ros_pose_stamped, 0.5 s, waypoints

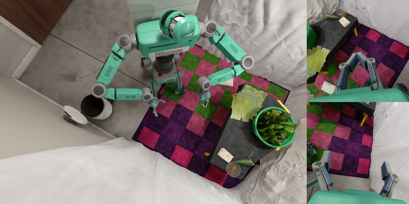R 464 -129 268, 51 43 -74, 77 -61 18, 116. L 507 218 336, 67 9 -74, 14 -99 0, 0. Base. Camera 619 -199 1610, -17 2 -99, 18 98 -1
right_pose: {position: {x: 0.4639, y: -0.1286, z: 0.2684}, orientation: {x: -0.828, y: -0.433, z: -0.349, w: 0.075}}
right_gripper: {position: 0.1160}
left_pose: {position: {x: 0.5068, y: 0.2183, z: 0.3360}, orientation: {x: -0.931, y: -0.064, z: -0.359, w: 0.023}}
left_gripper: {position: 0.0000}
base: {forward: 0.0000, left: 0.0000, turn_left: 0.000}

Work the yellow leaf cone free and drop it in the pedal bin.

right_pose: {position: {x: 0.4643, y: -0.1287, z: 0.2688}, orientation: {x: -0.828, y: -0.433, z: -0.350, w: 0.075}}
left_pose: {position: {x: 0.5074, y: 0.2189, z: 0.3359}, orientation: {x: -0.931, y: -0.064, z: -0.359, w: 0.024}}
left_gripper: {position: 0.0006}
base: {forward: -0.0100, left: 0.1091, turn_left: 0.173}
